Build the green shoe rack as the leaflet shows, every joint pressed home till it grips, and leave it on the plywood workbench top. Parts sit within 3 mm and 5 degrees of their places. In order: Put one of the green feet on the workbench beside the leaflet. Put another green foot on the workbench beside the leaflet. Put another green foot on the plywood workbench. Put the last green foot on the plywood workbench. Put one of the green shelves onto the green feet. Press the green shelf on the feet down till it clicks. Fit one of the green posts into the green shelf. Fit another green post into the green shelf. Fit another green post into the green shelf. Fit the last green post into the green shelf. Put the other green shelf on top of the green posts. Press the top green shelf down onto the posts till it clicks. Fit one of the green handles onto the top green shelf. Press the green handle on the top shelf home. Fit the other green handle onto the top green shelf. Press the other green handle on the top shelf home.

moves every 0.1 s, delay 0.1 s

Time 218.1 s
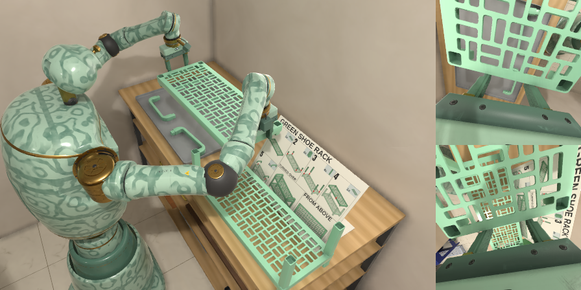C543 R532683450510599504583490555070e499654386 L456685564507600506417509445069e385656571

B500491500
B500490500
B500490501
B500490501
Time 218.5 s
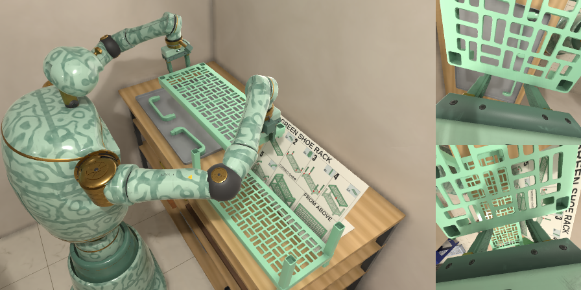C543 R534683447510599504583490555070e501654383 L458685561507600506417509445069e387656567

B500490500
B500490500
B500491500
B500492500
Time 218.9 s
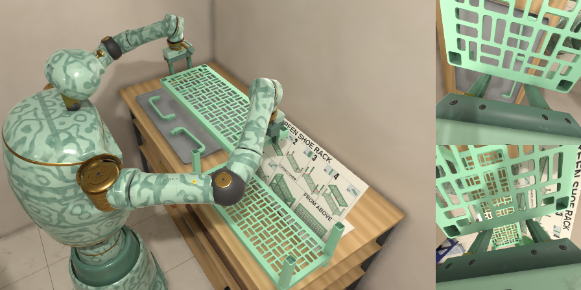C543 R536683443510599504583490555070e503654379 L460685557507600506417509445069e389656564

B500493500
B500494500
B500496500
hold
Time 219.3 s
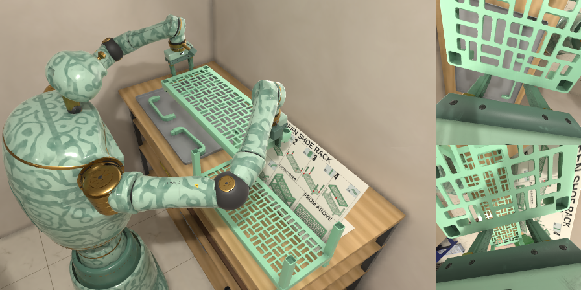C543 R538683441510599504583490555070e505654377 L462685555507600506417509445069e391656561

hold
B500499500
B500497500
B500495500
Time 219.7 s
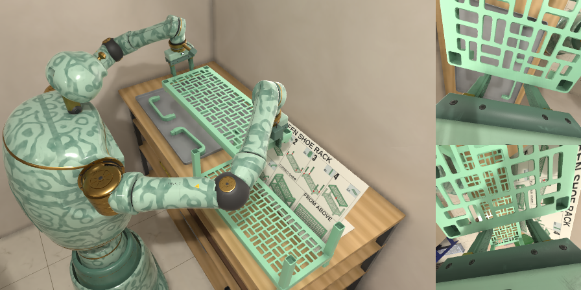C543 R538683440510599504583490555070e505654376 L462685554507600506417509445069e391656561

B500494500
B501493500
B501492500
B500491500
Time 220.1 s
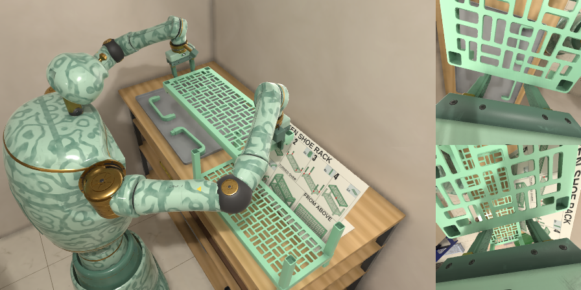C543 R540683438510599504583490555070e507654374 L464684552507600506417509445069e393656559

B500491500
B500490500
B500490501
B500490501
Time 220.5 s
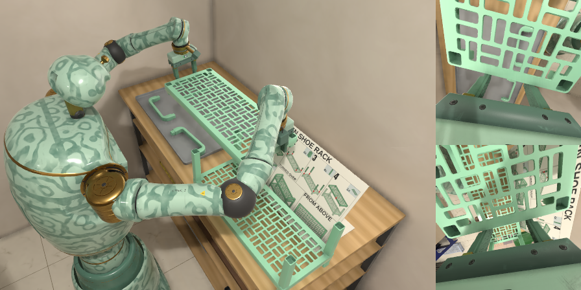C543 R542683435510599504583490555070e509654371 L466684549507600506417509445069e395656555

B500490500
B500490500
B500491500
B500492500
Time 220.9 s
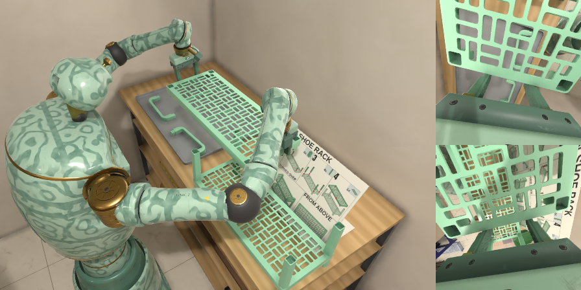C543 R544683431510599504583490555070e511654367 L468685545507600506417509445069e397656552

B500494500
B500495500
B500496500
hold
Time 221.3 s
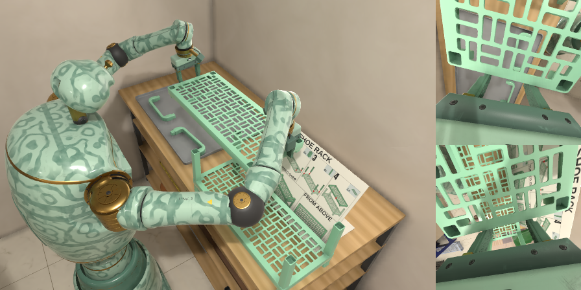C543 R546683429510599504583490555070e513654365 L470685543507600506417509445069e398656549

hold
B500499500
B500497500
B500495500
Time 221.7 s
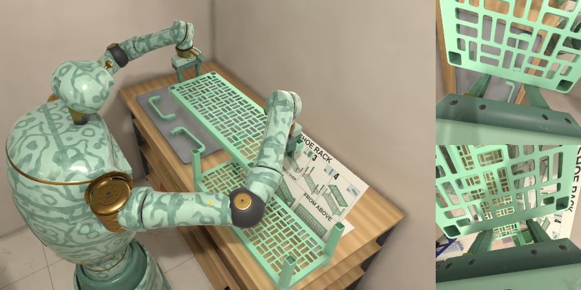C543 R546683429510599504583490555070e513654364 L470685542507600506417509445069e399656549

B500494500
B500493500
B500492500
B500491500
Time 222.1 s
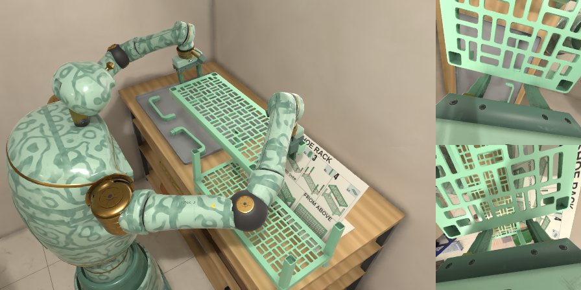C543 R548683426510599504583490555070e515654362 L471685540507600506417509445069e400656547

B500490500
B500490501
B500490501
B500490500
